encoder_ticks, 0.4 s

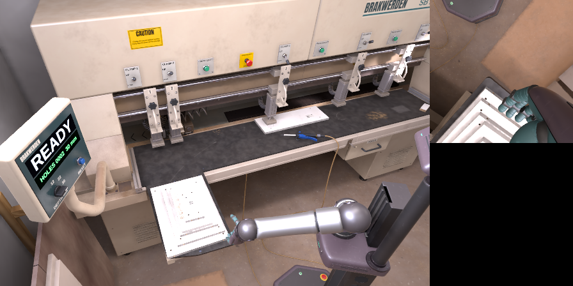R joints -69 45 -58 89 7 58 -103, 539 113 235, 47 -80 -38, -19 32 -93, 70, tips 15 4 124, 21 89 126, 4 89 126, -13 89 121, -27 91 108. Torso joints 782. Base. Camera 493 864 1327, 13 -76 -64, -99 -17 0
1267,2555,1387,3065,2131,2706,880,70,15,4,124,21,89,126,4,89,126,-13,89,121,-27,91,108,782,0,0,2048

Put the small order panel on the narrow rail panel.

done
